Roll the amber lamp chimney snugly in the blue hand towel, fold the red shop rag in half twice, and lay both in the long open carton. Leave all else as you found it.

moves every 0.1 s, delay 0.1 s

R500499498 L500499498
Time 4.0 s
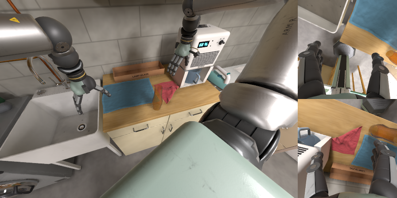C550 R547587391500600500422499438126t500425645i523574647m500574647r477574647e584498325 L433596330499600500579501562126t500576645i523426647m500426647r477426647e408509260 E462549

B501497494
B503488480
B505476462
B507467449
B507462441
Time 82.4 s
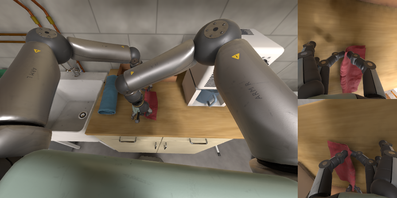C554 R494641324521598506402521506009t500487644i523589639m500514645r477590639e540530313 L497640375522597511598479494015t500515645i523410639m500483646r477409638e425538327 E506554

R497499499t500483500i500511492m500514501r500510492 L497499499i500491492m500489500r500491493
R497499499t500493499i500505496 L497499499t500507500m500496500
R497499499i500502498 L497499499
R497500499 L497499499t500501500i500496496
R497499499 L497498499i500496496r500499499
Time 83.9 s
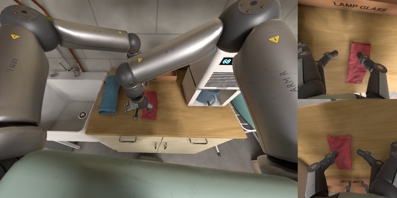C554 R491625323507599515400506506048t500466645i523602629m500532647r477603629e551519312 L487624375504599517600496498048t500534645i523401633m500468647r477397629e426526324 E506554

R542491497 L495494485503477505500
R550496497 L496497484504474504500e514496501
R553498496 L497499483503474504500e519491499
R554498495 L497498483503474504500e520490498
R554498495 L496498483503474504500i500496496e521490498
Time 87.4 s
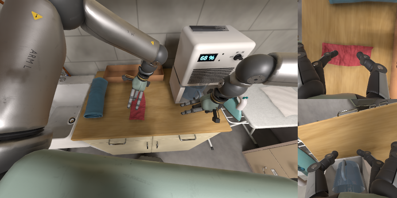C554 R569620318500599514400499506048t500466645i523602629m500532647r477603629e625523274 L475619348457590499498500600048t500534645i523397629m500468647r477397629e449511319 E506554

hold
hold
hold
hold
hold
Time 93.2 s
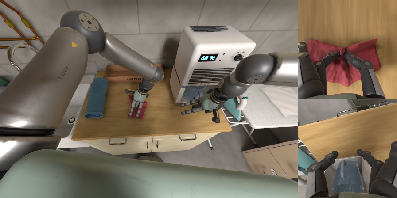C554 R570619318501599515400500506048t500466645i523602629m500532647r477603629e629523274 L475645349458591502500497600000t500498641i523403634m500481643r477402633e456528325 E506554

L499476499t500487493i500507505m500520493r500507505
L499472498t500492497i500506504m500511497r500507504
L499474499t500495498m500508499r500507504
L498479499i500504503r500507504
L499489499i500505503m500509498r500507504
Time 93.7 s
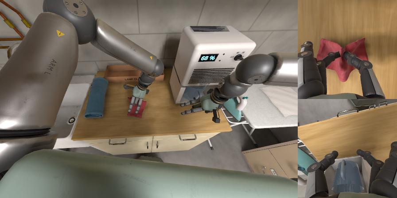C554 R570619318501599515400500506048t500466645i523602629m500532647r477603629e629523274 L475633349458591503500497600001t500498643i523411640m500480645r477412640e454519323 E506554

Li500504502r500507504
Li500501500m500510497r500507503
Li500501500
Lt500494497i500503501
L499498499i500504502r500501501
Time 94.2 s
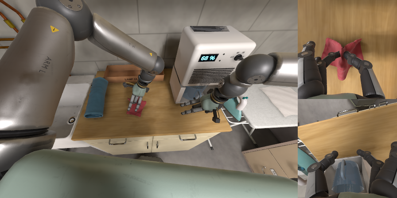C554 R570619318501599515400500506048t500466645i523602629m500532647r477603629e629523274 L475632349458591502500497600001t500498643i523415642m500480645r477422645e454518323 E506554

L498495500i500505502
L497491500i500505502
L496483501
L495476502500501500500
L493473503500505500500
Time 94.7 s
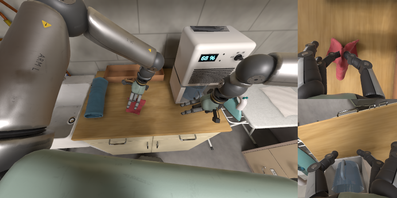C554 R570619318501599515400500506048t500466645i523602629m500532647r477603629e629523274 L474626349458591503500497600001t500498643i523422645m500480645r477422645e452516322 E506554

L490474506500509501500
L487479510500515501500e494481490
L484484513500521501500
L482487515500525501500
L481489516500526502500e479491495
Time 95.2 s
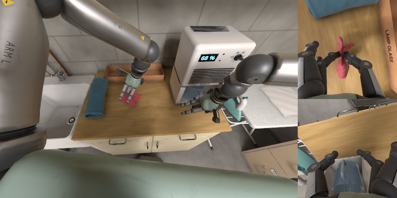C554 R570619318501599515400500506048t500466645i523602629m500532647r477603629e629523274 L468615355459590514527498596001t500498643i523422645m500480645r477422645e447505317 E506554

L481490516500527502500t500492496m500513496e473496497
L481490517500528501500t500490495m500516495e469495496
L480491517500527501500t500488493m500519493e464499496
L479491518501527502500t500486492m500522491e458506498
L476491521500527503500t500485490m500525489e453513498
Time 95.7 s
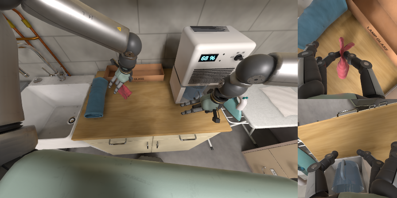C554 R570619318501599515400500506048t500466645i523602629m500532647r477603629e629523274 L459609366468589532570500571000t500498643i523422645m500480645r477422645e432501314 E506554

L472492524499528504500t500484490m500526488e450518497
L469493526499527505500e450522495
L468493528498527506500e454523494
L467494529498525506500e458526493
L466494530499523506500e464526493
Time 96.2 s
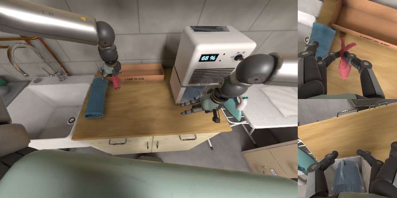C554 R570619318501599515400500506048t500466645i523602629m500532647r477603629e630523274 L444605380480588543596509527000t500498643i523422645m500480645r477422645e406511311 E506554

L467496529499517505500e474525496
L467497530500512505500
L468499530500506505500
L468499531501503505500t500486492m500523491e501514507
L468499531501501505500t500485491m500525490e504515509
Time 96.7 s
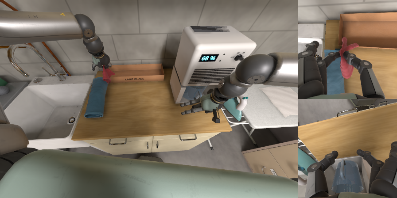C554 R570619318501599515400500506048t500466645i523602629m500532647r477603629e630523274 L424604399481587546598519504000t500498643i523422645m500480645r477422645e394523310 E506554

L467500531501500505500t500484490m500526488
L469500531501500505500
L471503529501500505500
L478508528501500505500
L484514526501500505500
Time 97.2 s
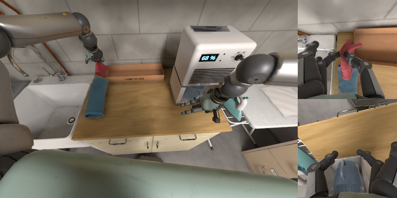C554 R570619318501599515400500506048t500466645i523602629m500532647r477603629e630523274 L408606417474585546596527504000t500498643i523422645m500480645r477422645e400528316 E506554

L492520524502501506500
L499525522502501507500
L506527517501500506500
L512525513501500505500
L518520508502500505500t500486492m500523491
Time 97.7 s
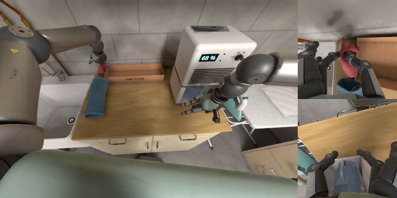C554 R570619318501599515400500506048t500466645i523602629m500532647r477603629e630523273 L408618427466581548593536504000t500498643i523422645m500480645r477422645e412536323 E506554

L522518503502500505500t500492495i500501501m500514495r500501500e523522510
L525517500501501504500t500495497m500510497
L526517499500501503500
L526515500501500502500t500494497
L526515500501500502500r500499500
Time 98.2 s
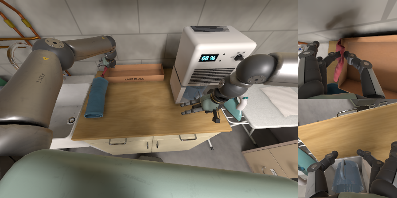C554 R570619318501599515400500506048t500466645i523602629m500532647r477603629e630523274 L422629430461578549590543504000t500498643i523423646m500480645r477423646e426547328 E506554

L524513499i500499499
L523513499
L521512499
L520512499
L518510499
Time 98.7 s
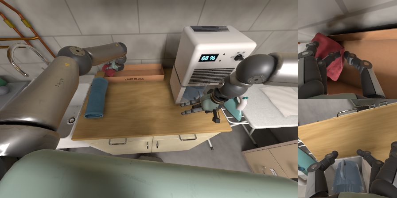C554 R570619318501599515400500506048t500466645i523602629m500532647r477603629e629523274 L433636430460577550590544504000t500498643i523422645m500480645r477422645e435552330 E506554

L515510499
L513508499
L511507498
L507504499
L504503498
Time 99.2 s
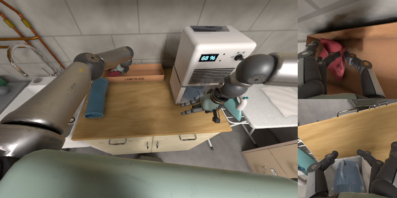C554 R570619318501599515400500506048t500466645i523602629m500532647r477603629e629523274 L441641430460577550590544504000t500498643i523422645m500480645r477422645e444558330 E506554

hold
hold
hold
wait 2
L500498497
hold
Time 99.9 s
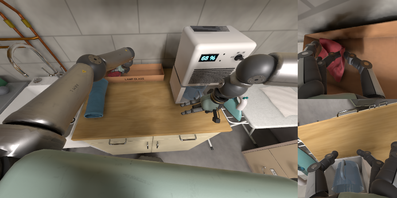C554 R570619318501599515400500506048t500466645i523602629m500532647r477603629e629523273 L442642430460577550590544504000t500498643i523422645m500480645r477422645e446559329 E506554

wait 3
Lt500497498i500498499m500508497r500498499
L500498497t500511501i500489494m500502499r500488493
L501498497t500526502i500483490m500494501r500484491
L501498498t500527502i500481488m500491502r500479487
L502498498t500524501i500484489r500485489
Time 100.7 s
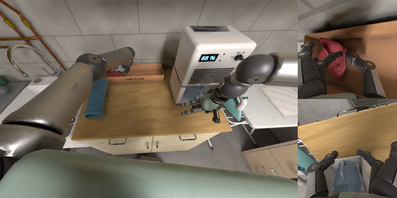C554 R570619318501599515400500506048t500466645i523602629m500532647r477603629e629523274 L443642430460577550590544504014t500511645i523411639m500479645r477411639e446559329 E506554

L502497498r500490492
L502497498t500509500i500495496
L502498498t500507500
L503498497t500506500
L503498497t500505500
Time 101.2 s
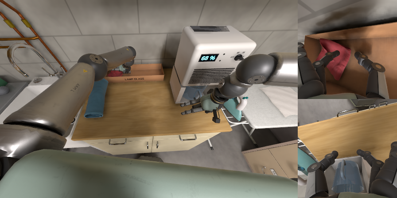C554 R570619318501599515400500506048t500466645i523602629m500532647r477603629e629523274 L444641430460577550590544504038t500528645i523398629m500472647r477398629e447559329 E506554

L502498498
L502496498t500503500
L505492498
L506488498500500499500t500499500
L504482496499500496500t500498500
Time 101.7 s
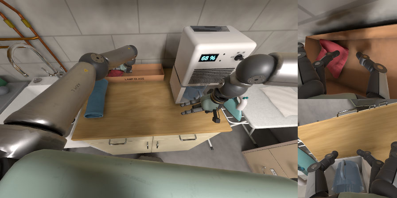C554 R570619318501599515400500506048t500466645i523602629m500532647r477603629e629523273 L447638430460577550590544504043t500533645i523398629m500472647r477398629e449557329 E506554

L500475494499500492500t500497500
L494469491499500487500
L488467486498500484500
L483470477496500484500
L480476468494500487500
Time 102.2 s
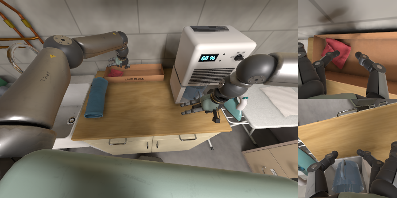C554 R570619318501599515400500506048t500466645i523602629m500532647r477603629e630523273 L444623424479586547597523503040t500530645i523398629m500472647r477398629e425541327 E506554

L478481460493500489500
L476484454492499491500
L475487452491499492500
L474488452491499492500
L473490452491499492500
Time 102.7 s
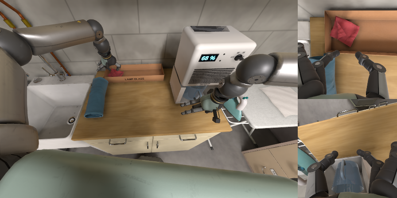C554 R570619318501599515400500506048t500466645i523602629m500532647r477603629e630523274 L432615401493594534600506502040t500530645i523398629m500472647r477398629e396534315 E506554

L473492454491499491500
L473497457492499490500
L472503460492499489500e468501470
L472508462492499489500e471502470
L473508464492499489500e474507471
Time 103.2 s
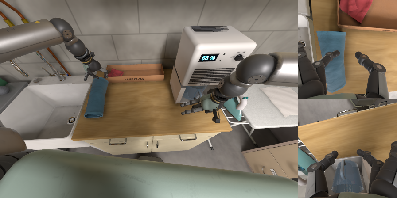C554 R570619318501599515400500506048t500466645i523602629m500532647r477603629e630523274 L419614381509597522599490504040t500530645i523398629m500472647r477398629e380535301 E506554

L473509464493499489500
L476508468494499489500
L482506476495499492500
L489503484496500495500
L496501492498500498500
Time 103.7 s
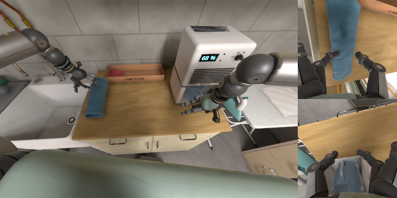C554 R570619318501599515400500506048t500466645i523602629m500532647r477603629e630523274 L407618365526596512596473507040t500530645i523398629m500472647r477398629e367540286 E506554

hold
L501499499
hold
hold
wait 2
L502499500
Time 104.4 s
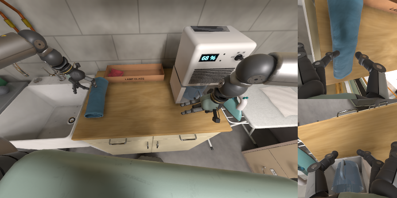C554 R570619318501599515400500506048t500466645i523602629m500532647r477603629e630523274 L406619364527596511596472508040t500530645i523398629m500472647r477398629e366541285 E506554

hold
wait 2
Lt500502501i500501501m500497501r500501501
Lt500513504i500508506m500487503r500508506
Lt500526504i500518512m500473503r500518512
Lt500537501i500524515m500461500r500524515
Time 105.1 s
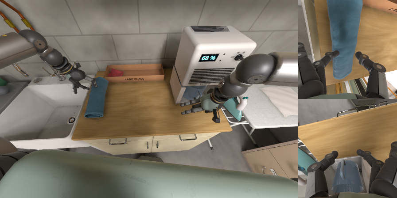C554 R570619318501599515400500506048t500466645i523602629m500532647r477603629e630523274 L406619364527596511596472508052t500535647i523402633m500465649r477402633e367541285 E506554

Lt500534498i500521512m500469498r500521512
Lm500478496
Lt500514496
hold
hold
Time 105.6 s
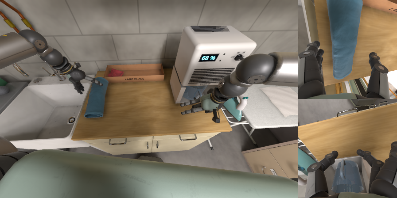C554 R570619318501599515400500506048t500466645i523602629m500532647r477603629e630523274 L406619364527596511596472508126t500572646i523425646m500427647r477425646e366541285 E506554

L503499504502500502500t500503499
L506498510504500504500
L510498519506500507500
L513498527509500510500
L517498535512501513500
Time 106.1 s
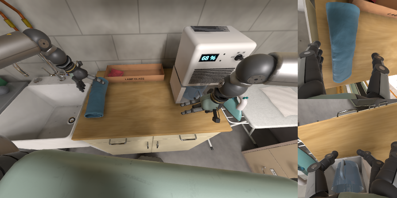C554 R570619318501599515400500506048t500466645i523602629m500532647r477603629e630523274 L409618371519597517598479506126t500576645i523425647m500426647r477425647e370539290 E506554

L519498540514501514500
L520499542514500512500
L519501541513500509500e523497526
L519503541512500505500e524497525
L519504540511500502500e523502523
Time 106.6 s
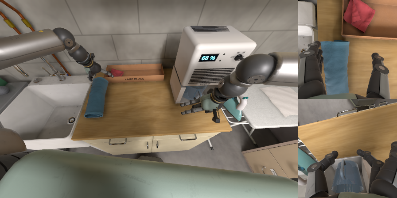C554 R570619318501599515400500506048t500466645i523602629m500532647r477603629e630523274 L419619393500592540600499502126t500576645i523425647m500426647r477425647e381537304 E506554

L517505536509500501500
L515504531508500501500
L510502521506500500500
L506501512504500500500
L502500505
